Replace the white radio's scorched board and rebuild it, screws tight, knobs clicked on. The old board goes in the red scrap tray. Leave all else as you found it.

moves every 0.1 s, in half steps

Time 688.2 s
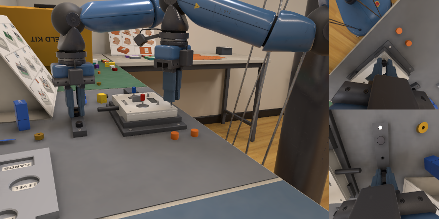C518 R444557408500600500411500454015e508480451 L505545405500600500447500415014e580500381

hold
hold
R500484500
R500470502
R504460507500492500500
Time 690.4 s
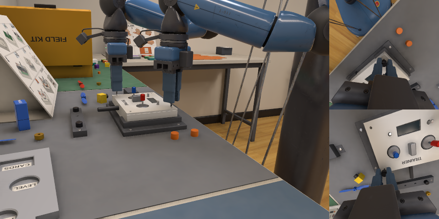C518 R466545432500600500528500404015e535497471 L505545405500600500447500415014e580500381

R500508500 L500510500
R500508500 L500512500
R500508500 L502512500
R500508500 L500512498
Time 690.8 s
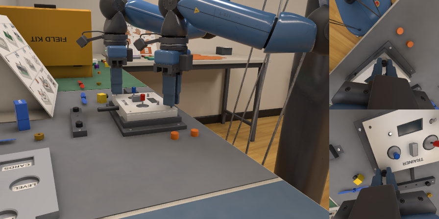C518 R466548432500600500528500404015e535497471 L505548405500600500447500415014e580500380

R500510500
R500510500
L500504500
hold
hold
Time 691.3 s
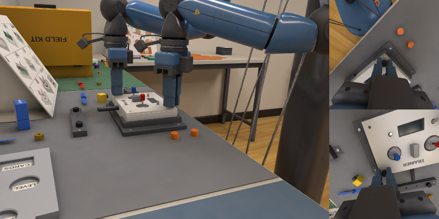C518 R466549432500600500528500404015e535497471 L505548405500600500447500415014e580500380

R500504500500546500500 L500504500500546500500
R500504500502592500500 L500504500500592500500
R498504500500606500500 L500504500500606500500
R500504500500608500500 L500504500500608500500
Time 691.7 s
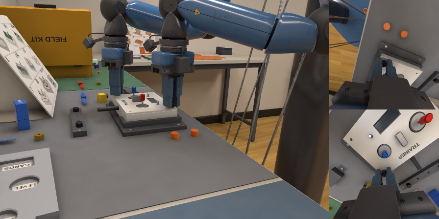C518 R466549432500600500474500404015e535497471 L505548405500600500411500455014e580500380

R500504500500610500500 L500504500500608500500
R500504500500610500500 L500504500500610500500
R500504500500608500500 L500504500500610500500
R500504500500608500500 L500504500500608500500
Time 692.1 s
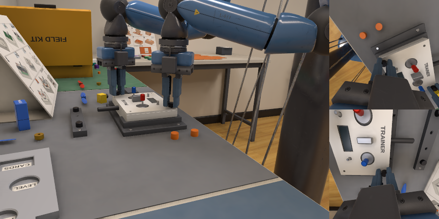C518 R466549432500600500411500454015e535497471 L505548405500600500406500535014e580500380

R500504500500610500500 L500504500500608500500
R500504500500610500500 L500504500500610500500
R500504500500608500500 L500504500500610500500
R500504500500608500500 L500504500500608500500
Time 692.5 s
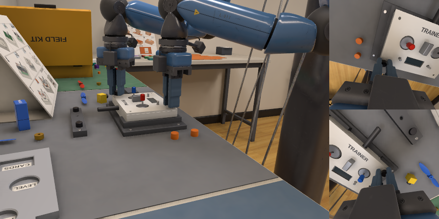C518 R466549432500600500406500535015e535497471 L505548405500600500463500593014e580500380

R500504500500610500500 L500504500500608500500
R500504500500610500500 L500504500500610500500
R500504500500608500500 L500504500500610500500
R500504500500608500500 L500504500500608500500
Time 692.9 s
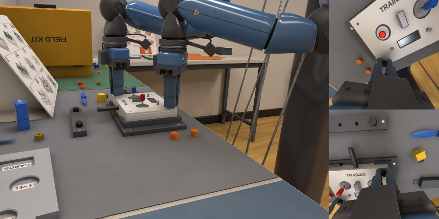C518 R466549432500600500453500588015e535497471 L505548405500600500534500594014e580500380

R500504500500610500500 L500504500500608500500
R500504500500608500500 L500504500500608500500
R500504500500608500500 L500504500500610500500
R500504500500608500500 L500504500500610500500
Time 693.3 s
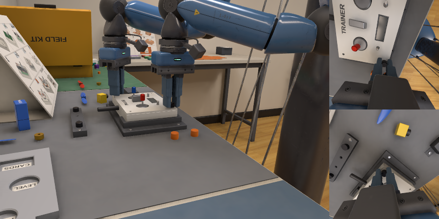C518 R466549432500600500542500591015e535497471 L505548405500600500596500529014e580500380

R500504500500610500500 L500504500500608500500
R500504500500610500500 L500504498500608500500
R500504500502610500500 L500504498500610500500
R500504500502608500500 L500504498500608500500
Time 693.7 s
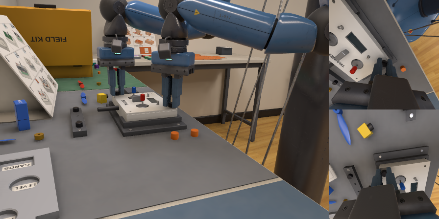C518 R466549432500600500596500529015e535497471 L505548405500600500586500449014e580500380

R500504500500608500500 L500504498500608500500
R500504500500610500510 L500504498500610500510
R500504500500610500508 L500504500500610500508
R500504500500592500500 L500504500500594500500
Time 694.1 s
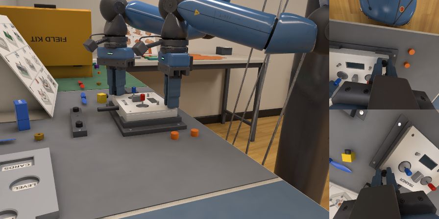C518 R466549432500600500586500449021e535497471 L505549405500600500520500402014e580500380

R498502500500516500500 L500502500500516500500
R498500500500434500500 L500500500500434500500
R500498500500400500500 L500500500500400500500
R502498500500392500500 L500500500500392500500
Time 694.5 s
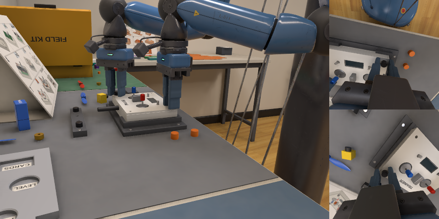C518 R466549432500600500597500474023e535497471 L505549405500600500546500411022e580500380

R502500500500392500500 L500498500500392500500
R500500500500392500500 L500498500500392500500
R500500500500392500500 L500500500500392500500
R500500500500392500500 L500500500500392500500
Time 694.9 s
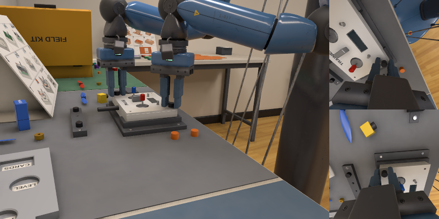C518 R466549432500600500589500545023e535497471 L505549405500600500593500464022e580500380

R500500500500392500500 L500500500500392500500
R500500500500392500500 L502500500500392500500
R500500500500392500500 L502500500500392500500
R500498500500392500500 L500500500500394500500
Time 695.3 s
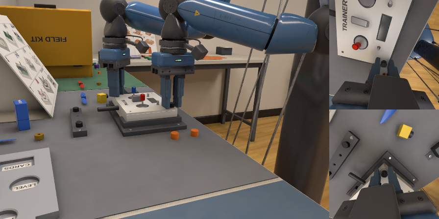C518 R466549432500600500517500599023e535497471 L505549405500600500584500554022e581500380

R500498500500394500500 L500500500500394500500
R500500500500394498500 L500500500500392500500
R500500500500392498500 L500500500500392500500
R500500500500392500500 L500500500500392500500
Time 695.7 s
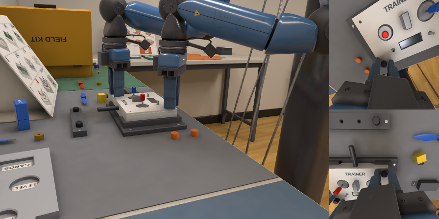C518 R466549432500600500439500579023e535497471 L505549405500600500517500598022e581500380

R502500500500392500500 L500500500500392500500
R502500500500392500500 L500498500500392500500
R500500500500394500500 L500498500500394500500
R500500500500392500500 L500500500500392500500
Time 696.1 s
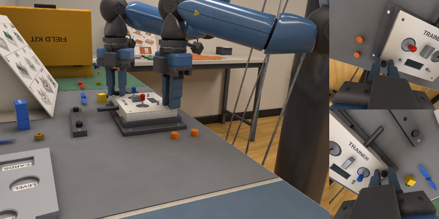C518 R466549432500600500400500509023e535497471 L505549405500600500439500580022e580500380

R500498500500392500500 L500500500500392500500
R500498500500392500500 L500500500500392500500
R500500500500392500500 L500500500500392500500
R500500500500394500500 L500500500500392500500
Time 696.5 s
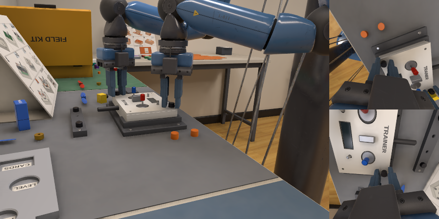C518 R466549432500600500420500440023e535497471 L505549405500600500402501519022e580500381

R500500500500394500500 L500500500500394502500
R500500500500392500485 L502500500500394502486
R500500500500392500500 L502498500500392500500
R500500500500400500500 L500498500500400500500
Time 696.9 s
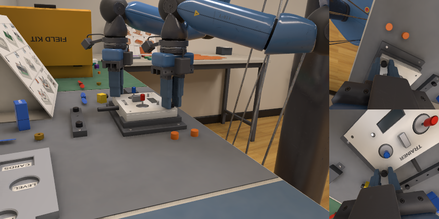C518 R466549432500600500500500400023e535497471 L505549405500600500426500433022e580500380

R500500500500438500500 L500500500500438500500
hold
hold
R500498500500500500500
hold
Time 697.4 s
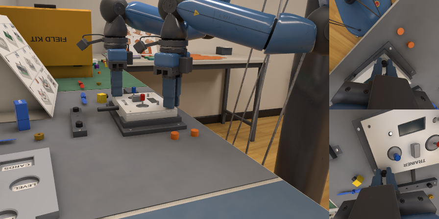C518 R466549432500600500528500404014e535497471 L505549405500600500447500415015e580500380

hold
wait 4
R500498500500546500500 L500500500500546500500
R500498500500592500500 L500500500500592500500
R500498500500606500500 L500500500500604500500
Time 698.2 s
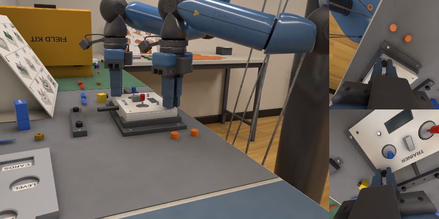C518 R466549432500600500493500400014e535497471 L505549405500600500421500438015e580500380

R500496500500608500500 L500500500500606500500
R500496500500608500500 L500500500500608500500
R500498500500606500500 L500500500500608500500
R500498500500608500500 L500500500500608500500
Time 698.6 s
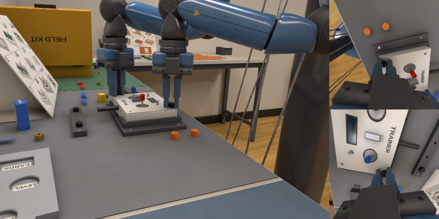C518 R466549432500600500422500437014e535497471 L505549405500600500401500516015e580500380

R500496500500608500500 L500500500500608500500
R500496500500608500500 L500500500500608500500
R500498500500608500500 L500500500500608498500
R500498500500606500500 L502500500500606498500
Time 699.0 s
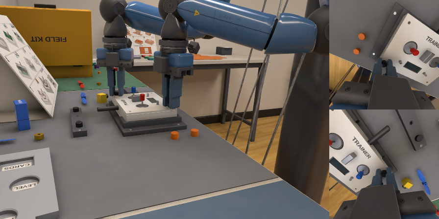C518 R466549432500600500401500516014e535497471 L505549405500600500445500584015e580500380

R500498500500606500500 L502500500500606500500
R500496500500608500500 L502500500500608500500
R500496500500608500500 L500500498500608500500
R500496500500608500500 L500500498500608500500
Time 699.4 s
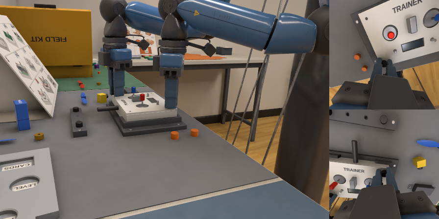C518 R466549432500600500444500583014e535497471 L505549405500600500524500597015e580500380

R500498500500608500500 L502500500500608500500
R500498500500608500500 L502500500500608500500
R500498500500608500500 L502500500500608500500
R500496500502608500500 L502500500500608500500
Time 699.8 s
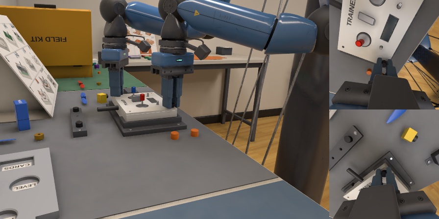C518 R466549432500600500524500597014e535497471 L505549405500600500588500547015e580500380

R500496500502608500500 L502500500500606500500
R500498500500608500500 L500500498500606500500
R500498500500606500500 L500500498498608500500
R500498502500608500500 L502500500498608500500
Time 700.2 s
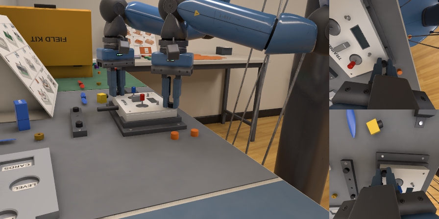C518 R466549432500600500587500548014e535497471 L505549405500600500595500468015e580500380

R500498502500608500500 L502500500500608500500
R500496500502608500500 L502500500500608500500
R500496500502608500510 L502500499500608500510
R500496500500608500508 L502500499500608500508
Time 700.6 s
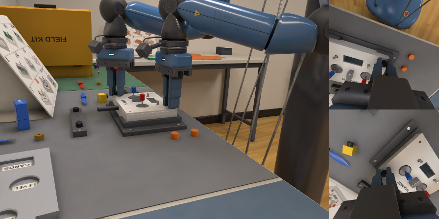C518 R466549432500600500595500468014e535497471 L505549405500600500540500408015e581500380

R500498500500592500500 L500500500498592500500
R500498500500516500500 L500500500498516500500
R502500500500434500500 L500498500500434500500
R502500500500398500500 L500498500500400500500
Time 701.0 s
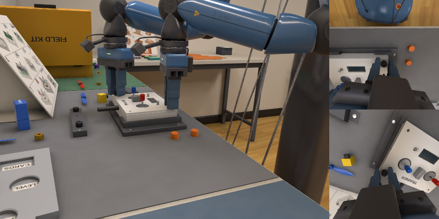C518 R466549432500600500589500455022e535497471 L505549405500600500527500404023e580500380

R502500500500392500500 L500500500500394500500
R500500500500392500500 L500500500500392500500
R500500500500392500500 L500500500500392500500
R500498500500394500500 L500498500500392500500
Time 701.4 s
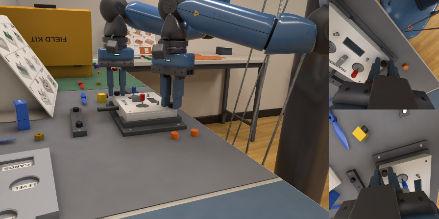C518 R466549432500600500593500536022e535497471 L505549405500600500589500455023e580500380

R500498500500394500500 L500498500500392500500
R500500500500392500500 L500500500500392500500
R500500500500392500500 L500500500500392500500
R502500500500392500500 L500500500500392500500
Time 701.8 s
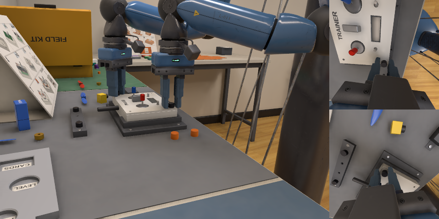C518 R466549432500600500546500589022e535497471 L505549405500600500597500525023e580500380

R502500500500392500500 L500500500500392500500
R500500500500392500500 L502500500500394500500
R500498500500392500500 L502498500500394500500
R500498500500392500500 L500498500500392500500
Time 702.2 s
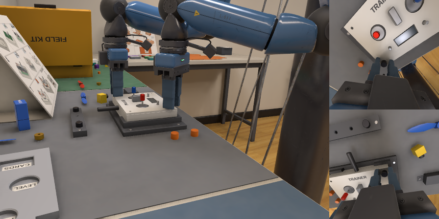C518 R466549432500600500456500590022e535497471 L505549405500600500538500593023e580500380

R500498500502394500500 L500500500500392500500
R500498500502394500500 L500500500500392500500
R500498500500392500500 L500500500500392500500
R500498500500392500500 L500500500500392500500
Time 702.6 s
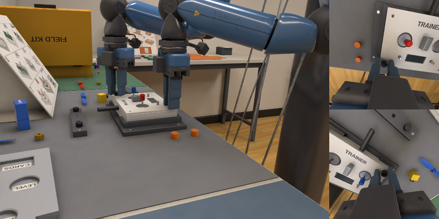C518 R466549432500600500404500529022e535497471 L505549405500600500457500590023e580500380

R500500500500392500500 L500500500500392500500
R500500500500392498500 L500498500500394500500
R500498500500392500500 L500498500500394500500
R500498500500394500500 L500500500500392500500
